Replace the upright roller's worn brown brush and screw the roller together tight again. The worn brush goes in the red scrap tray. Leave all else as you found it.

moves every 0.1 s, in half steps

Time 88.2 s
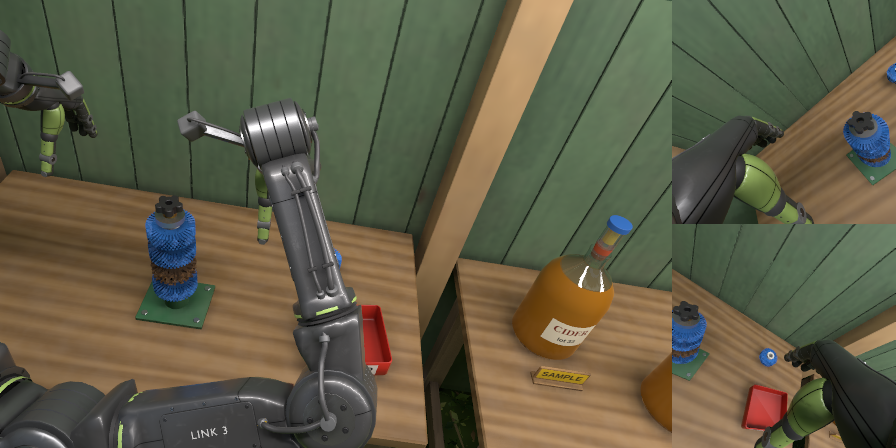C541 R495623392500600499518501598096t515488623i521606624m504606625r487607622l472604602e516624318 L412627420500600500482500402096t515512623i521394624m504394625r487393622l472396602e332599396

R496498497 L498498498
B499497501
B497488502
R500498498 L498498498 B495476504
B493464505
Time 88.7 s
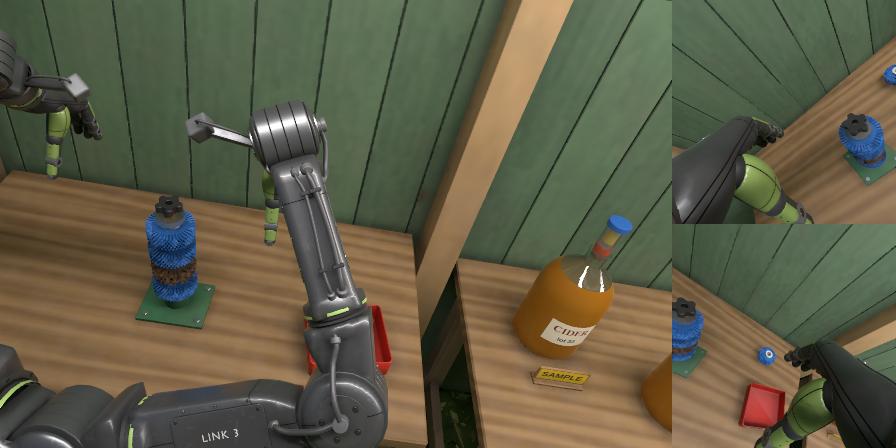C541 R499623391500600499517501598096t515488623i521606624m504606625r487607622l472604602e521624317 L416627417500600500482500402096t515512623i521394624m504394625r487393622l472396602e336599394

B490456507
B489450508
B489447508
B489448508
B490452508
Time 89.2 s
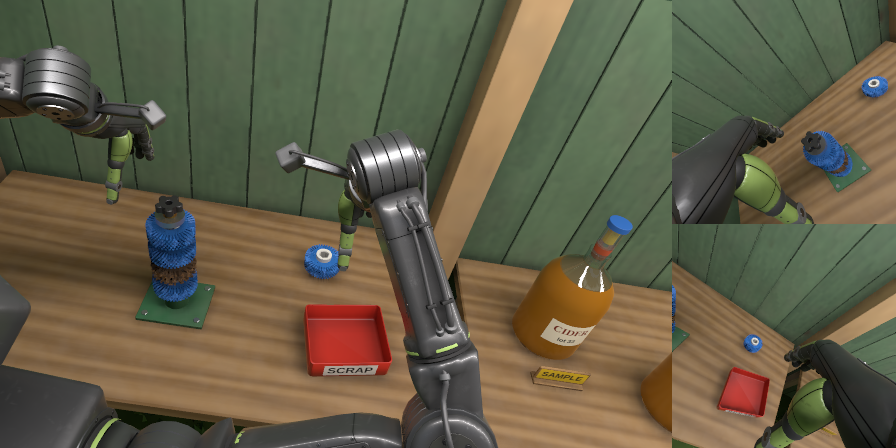C541 R525624383499600499515501599096t515488623i521606624m504606625r487607622l472604602e546625311 L441627407499600500485500401096t515512623i521394624m504394625r487393622l472396602e359599382

B491459507
B493467505
B495478504
B498490502
hold
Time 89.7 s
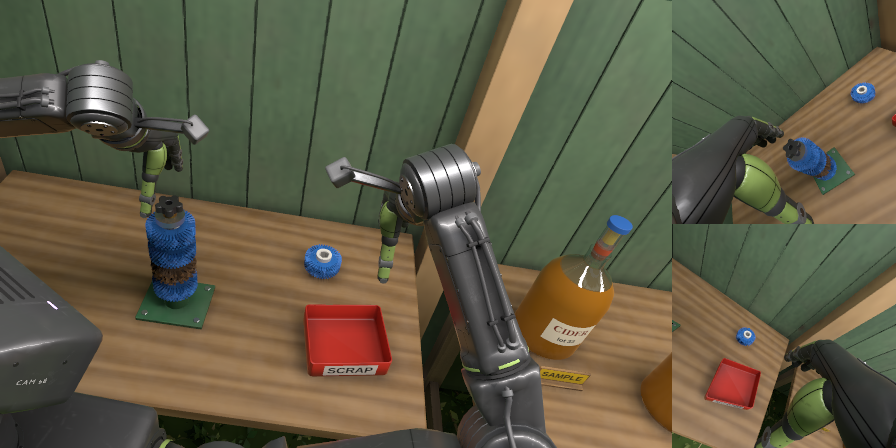C541 R536623380499600499513501599096t515488623i521606624m504606625r487607622l472604602e560624308 L451627403499600500487500401096t515512623i521394624m504394625r487393622l472396602e372600376

hold
B500500500
Li501500500r500505501
Lm501500500r500528499l501515506
Li502500500m502500500r501560477l505546502
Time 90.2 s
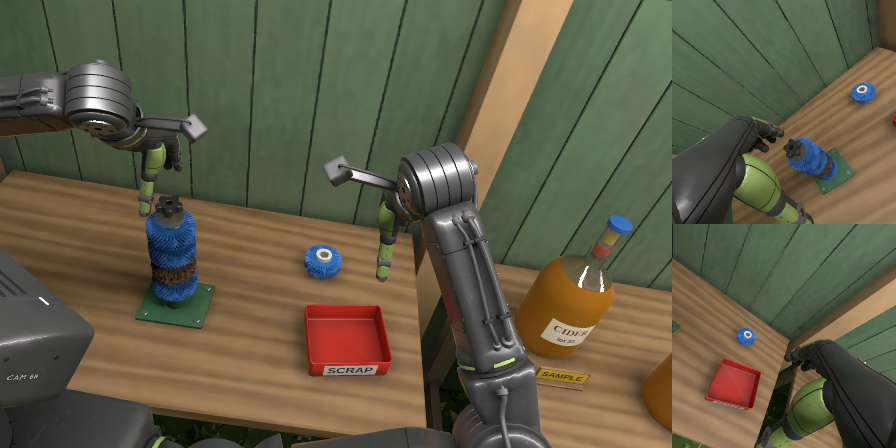C541 R536624380499600499513501599096t515488623i521606624m504606625r487607622l472604602e560625308 L451627403499600500487500401096t515512623i522395624m505394625r487413622l473405607e373599376

Lr502558452l507563477
Lr505533448l506546454
Lr503507468l504517460
Lr500500489l501500478
Lr500500497
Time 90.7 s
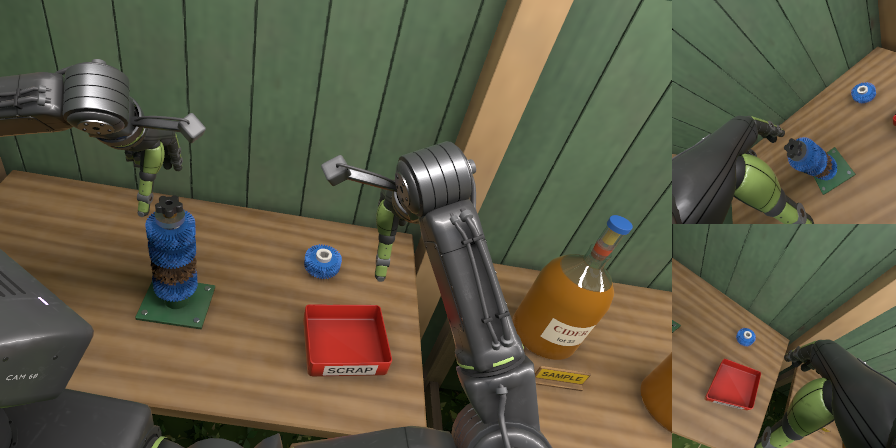C541 R535623380500600499513501599096t515488623i521606624m504606625r487607622l472604602e560624308 L451627403500600500487500401096t515512623i523394624m506394625r491460567l479461562e372599376

L498500500500504500500t500491501i501512501m500509500r499500499
L495502507500516500500t500488501i501515501m500512500l500500499
L494506517500530500500t500487501i500513500m500512500
L491512525500544500500t500489500i500504500m500511500
L490516531500554498500t500494500i500504500m500505500
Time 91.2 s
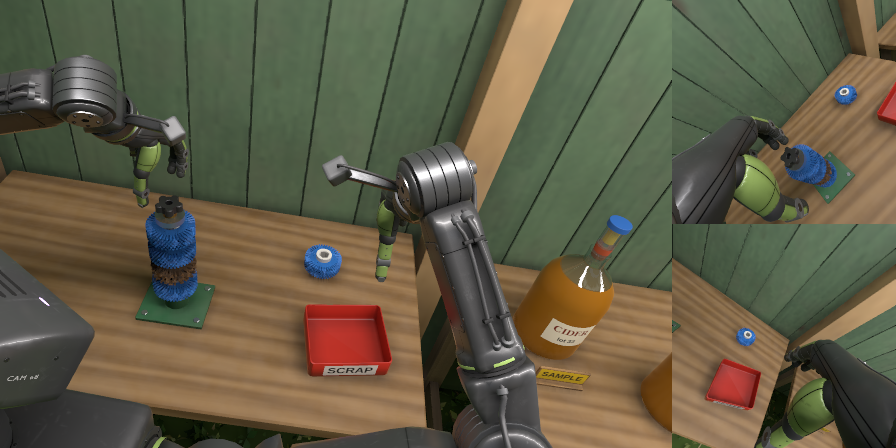C541 R535623380500600499513501599096t515488623i521606624m504606625r487607622l472604602e560624308 L450629408499600500461500408071t515496624i524410625m506410625r490460566l479461560e368604379

L489516535500558498500t500496500m500504500
L491514533500560498500t500494500i500505500m500502500r500500499l500500499
L491516533500560500500t500499500i500501500r500500499e479546521
L489516533500560500500r500499500
L489514533502560498500r500500501l501500500
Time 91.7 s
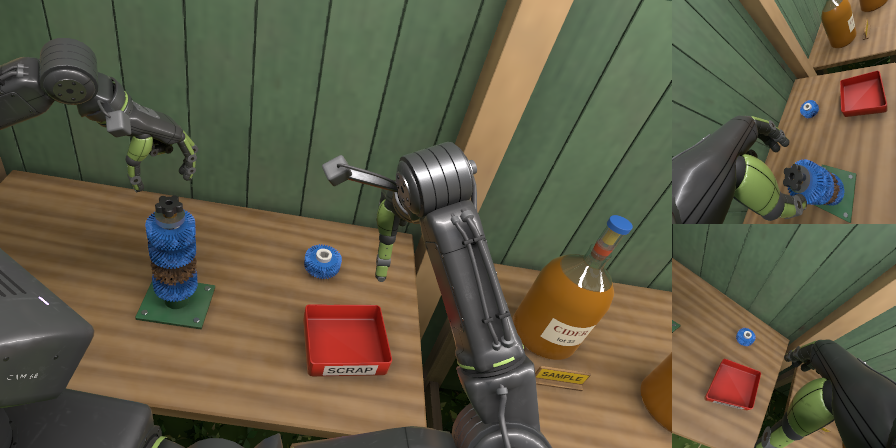C541 R535623380500600499513501599096t515488623i521606624m504606625r487607622l472604602e560624308 L448633417500600500418500442065t515493624i524414625m506412625r490460566l478461559e361617386

L489516533502560498500i500499500
L489516533500560500500
L492516531500560500500
L492516529500558500500
L493514525502550500500
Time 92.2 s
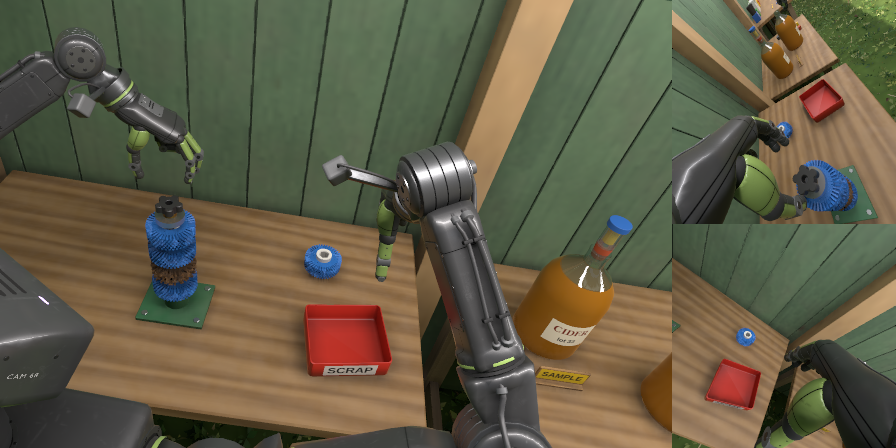C541 R535623381500600499513501599096t515488623i521606624m504606625r487607622l472604602e560624308 L446638426500600499400500493066t515493624i524413625m506412625r490460566l479461559e367627391

L493508519502538500500
L492504511502526500500
L495500503
hold
L496498499500500500500
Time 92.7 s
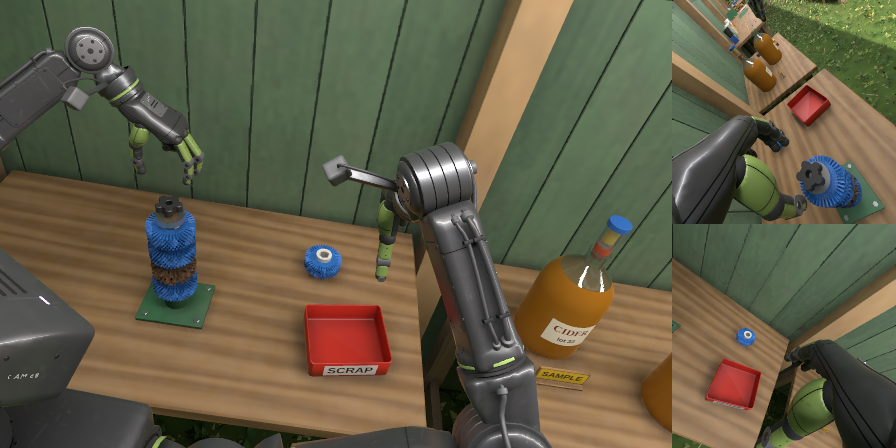C541 R535623380500600499513501599096t515488623i521606624m504606625r487607622l472604602e560624308 L446639429500600500400500508066t515493624i524413625m506412625r490460566l479461559e373629392

hold
hold
hold
hold
L497496495
hold
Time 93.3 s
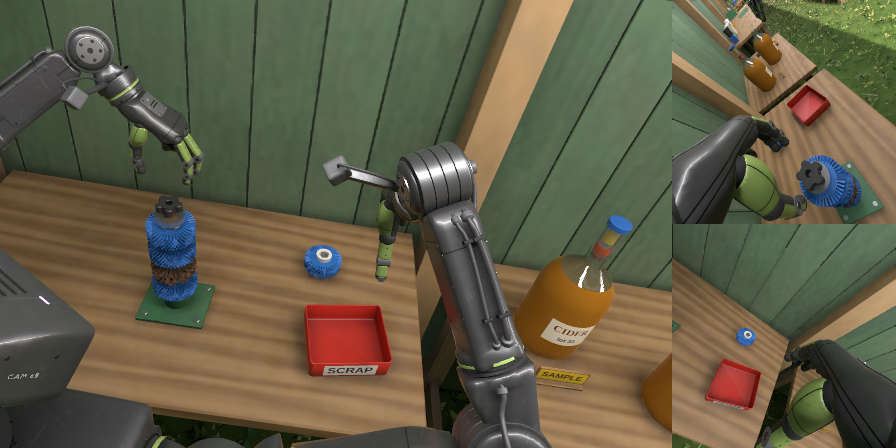C541 R535623380500600499513501599096t515488623i521606624m504606625r487607622l472604602e560624308 L446639429500600500400500509066t515493624i524413625m506412625r490460566l479461559e373629392

hold
L496496497
hold
L496498497t500498500i500502500m500502500
L498512498t500494500i500503500r500500499e490504499
L501530496t500499500i500502500
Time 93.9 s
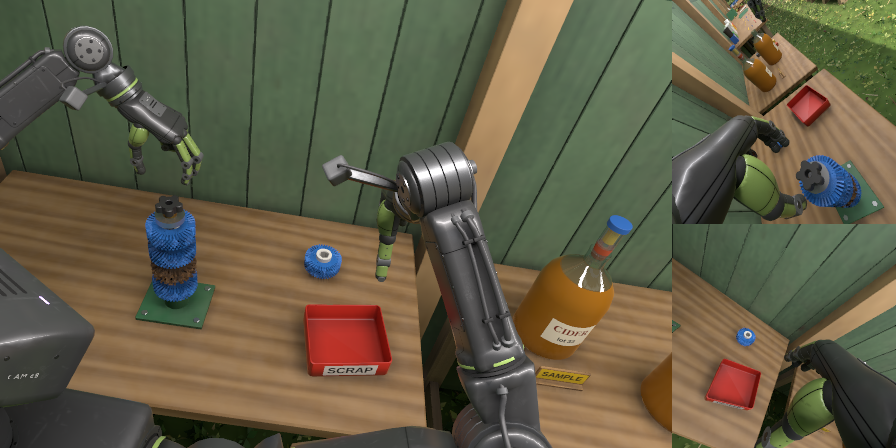C541 R535623380500600499513501599096t515488623i521606624m504606625r487607622l472604602e560624308 L446640428500600500400500508063t515491624i524415625m506414625r490460566l479461559e372629392

L501546496
L501556496t500502500
L501554496
L501544496
L499536496
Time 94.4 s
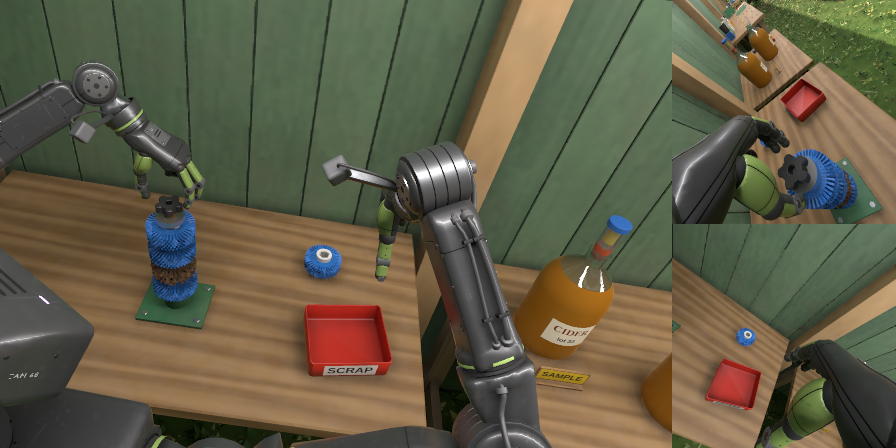C541 R535623381500600499513501599096t515488623i521606624m504606625r487607622l472604602e560624308 L446653428500600500400500508062t515492624i524415625m506414625r490460566l479461559e367637394

L498530498
L498518498
hold
hold
hold
L498498500t500490500i500510500m501510500
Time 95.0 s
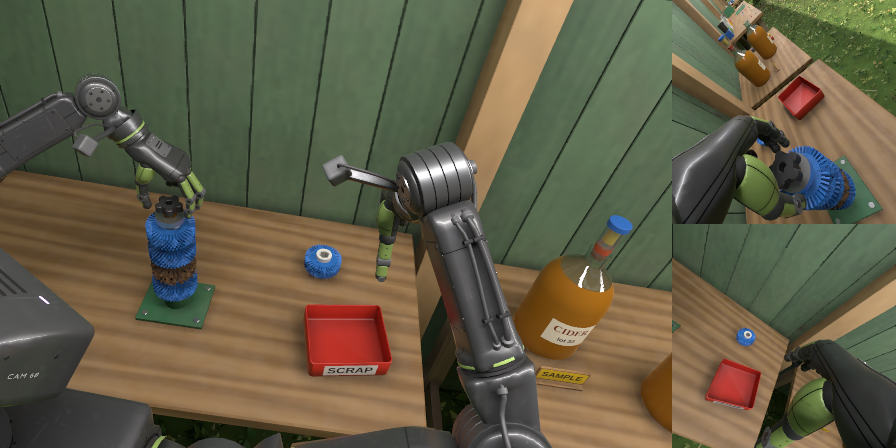C541 R535623380500600499513501599096t515488623i521606624m504606625r487607622l472604602e560624308 L446658428500600500400500508062t515492624i524415625m506414625r490460566l479461559e366640394

L498498502t500488500i500512500m501512500
Lt500488500i500512500m500512500
L500500500t500490500i500512500m500512500
Lt500490500i500499500m500500499
Lt500497500i499501499m500501499
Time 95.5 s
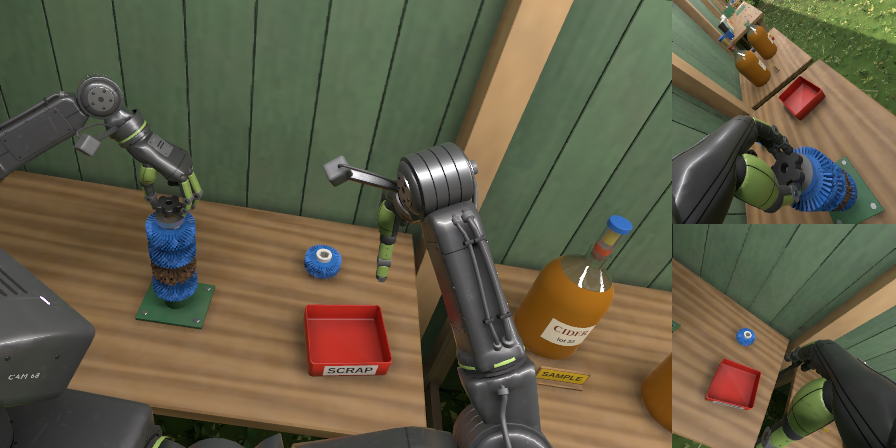C541 R536623380500600499513501599096t515488623i521606624m504606625r487607622l472604602e560624308 L447658428500600500400500509036t515478625i525428626m507428626r490460566l479461559e367640394

Lt501485496i498510498m499509497r500500499l500500499
Lt503470489i498521495m499519494r500500497l500500497
Lt505459481i497527491m499525490
Lm500521491r500500497l501500497
Lt504458481i495527491m500520492r500500497
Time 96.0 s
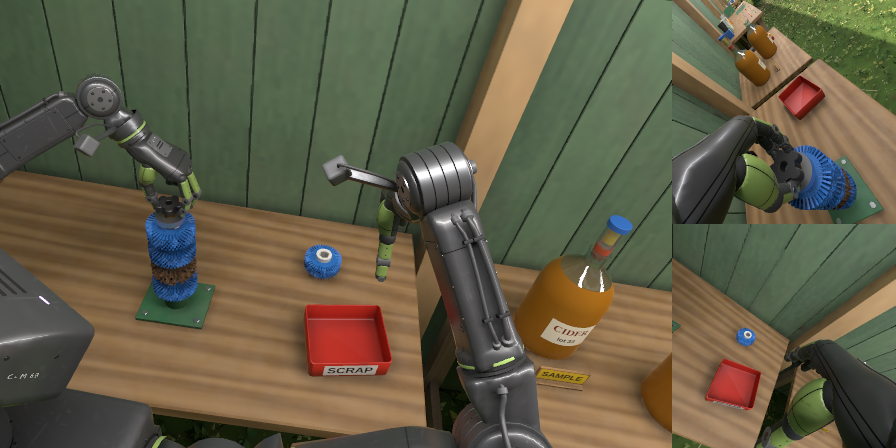C541 R535623381500600499513501599096t515488623i521606624m504606625r487607622l472604602e560624308 L447658428500600500400500508029t516474624i526429625m505432624r490460563l479461556e367640394

Li495526492m500521492l501499498
Lt504459480m500521491r500500497l500500498
L498498498500496500500
L498498498500476500500m502517492r500499497l500500498
L498496500500450500500e465484491
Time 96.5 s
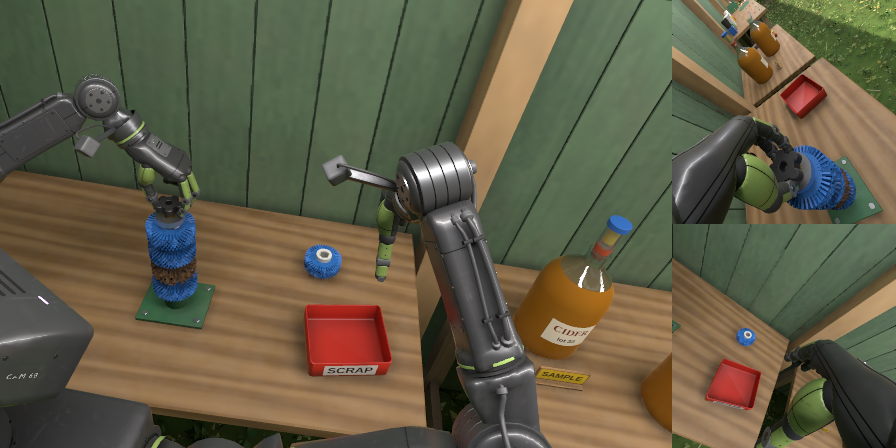C541 R535623380500600499513501599096t515488623i521606624m504606625r487607622l472604602e560624308 L447658428500600500400500502027t513474624i526430626m504435624r490460559l479460553e365640394

L498496502500426500500
L498496502502408500500t510461482i494523492r500499499l500499499
L497496504502400500500t513462483
L495496503500398500500t515463484i494522493l500499499
L498496500500400500500m499517493r499499499l500499499
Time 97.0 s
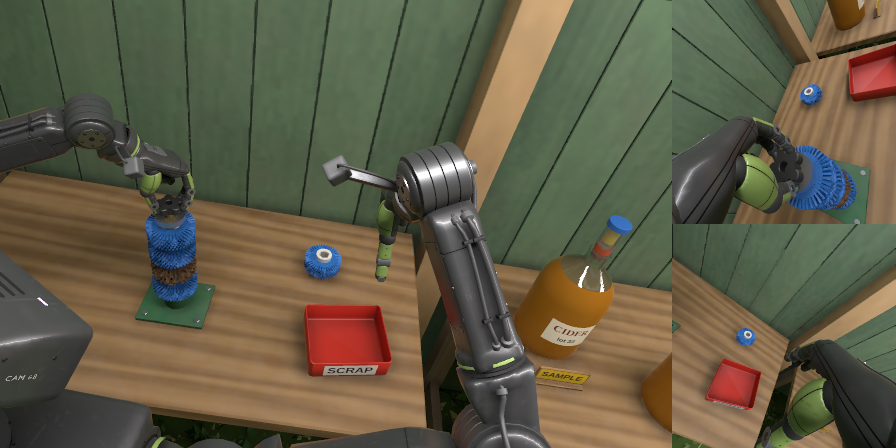C541 R535623380500600499513501599096t515488623i521606624m504606625r487607622l472604602e560624308 L446658428500600500429500430027t515474624i528430626m506435624r490459557l478459552e358631390

L500496498500400500500t507464485m499515494e544444492
L501496496500400500500t505464485i494521493m500513494r499499499
L502496498500400502500t505465486m500512495r500499499
L502496498500400502500t504466487i494520494
L502496498500404500500e590470492
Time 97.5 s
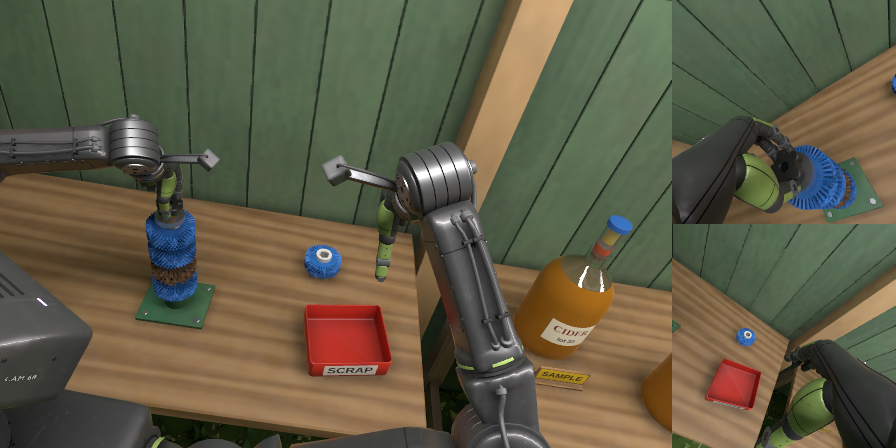C541 R535623380500600499513501599096t515488623i521606624m504606625r487607622l472604602e560625308 L446658428500600500513500401027t517475624i526430626m504436624r490457556l478458551e374620389

L500496500500418500500t505467487m501511495e579464483
L500496500500436500500t505466486e565466479
L500496500500462500500
L500496500t505464485i496522493m502513495
Lt506463484i496523492m502514494
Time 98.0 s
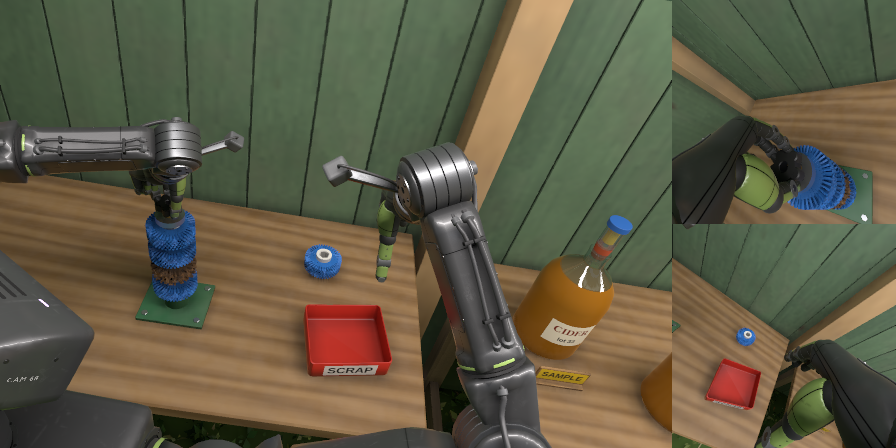C541 R535623380500600499513501599096t515488623i521606624m504606625r487607622l472604602e560624308 L446658428500600500557500418027t516475624i525430626m504436624r490457556l478458551e386615386

hold
Lt504471490i496517495m501510496
Lt501490498i498506499m500504499
L500496502500500500500t500501500i499499500m500499500
Lt500503500i500497500m500497500
L497496504t500504500i500495500m500494500
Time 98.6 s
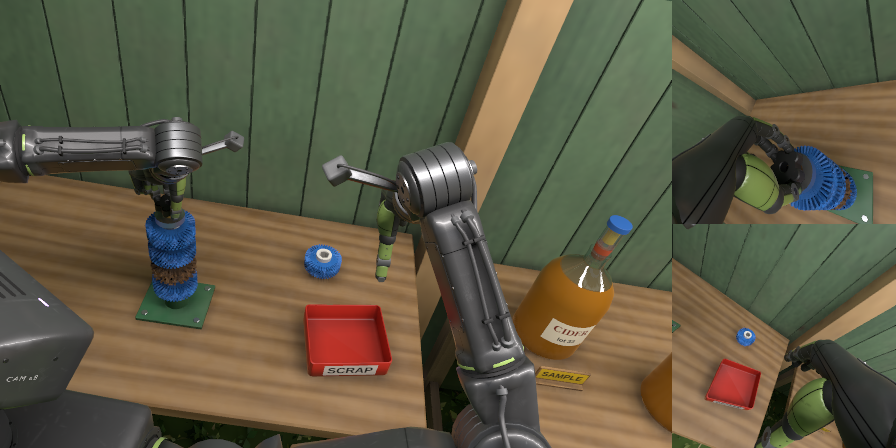C541 R535623380500600499513501599096t515488623i521606624m504606625r487607622l472604602e560624308 L446658428500600501558500418033t516478624i526427626m504434624r490457556l478458551e387615386

L495496505t500515499i500484499m501481500r500500503l500502504
L495496507t500521499i498481499m502473500r500501503l500501503
L493498507t500518499i498489499m502481500r500502507l501502506
L491498505t499506500i498498500m501494500r500501503l501501504
L489498505t499498501m501502501r500500502l500500503
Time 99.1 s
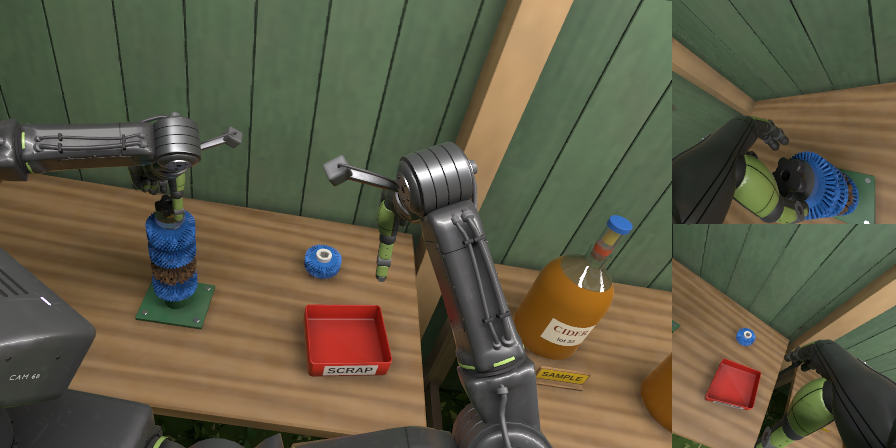C541 R536623381500600499513501599096t515488623i521606624m504606625r487607622l472604602e560624308 L445658431500600500558500418072t515498624i524411625m506410625r490459562l479461557e386615386

L491498505t500495501r500500502l500500502
L491498507i500501500
L493498507500502500500m500501500r500500502
L502498512500508500500r500500502l501500501
L511498520500514500500
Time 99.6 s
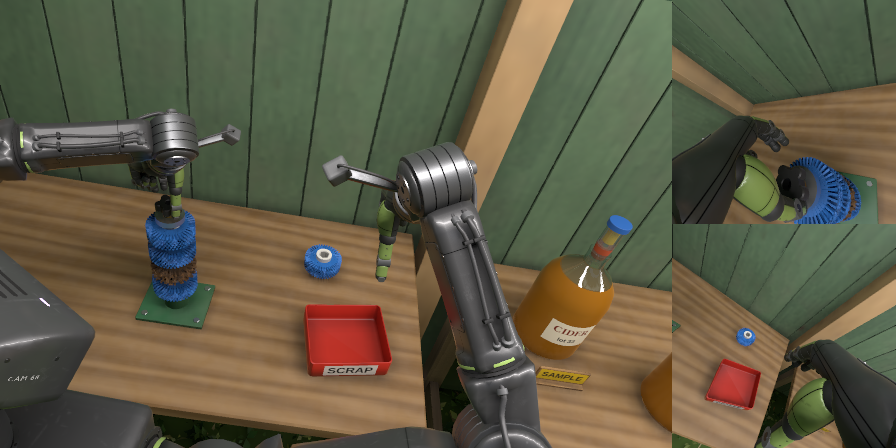C541 R535623380500600499513501599096t515488623i521606624m504606625r487607622l472604602e560624308 L445658433500600500554500416070t514497624i524412625m507412625r490459565l479461559e385615386

L512498530500520500500t501496500
L507498535500524500500t502495500r500501501
L497498536500524500500t502493500e490502503
L485496532502524498500t501491500
L475496523502526498500t498490500
